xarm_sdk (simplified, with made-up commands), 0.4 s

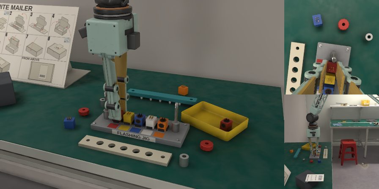R 737 -336 52, 0 0 -100, 100 0 0, 24. Camera 109 -652 416, 84 33 -42, 36 -93 -1
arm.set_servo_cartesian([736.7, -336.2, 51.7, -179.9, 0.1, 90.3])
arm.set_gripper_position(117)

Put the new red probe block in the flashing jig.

arm.set_servo_cartesian([736.8, -336.3, 49.1, -180.0, 0.1, 90.3])
arm.set_gripper_position(205)
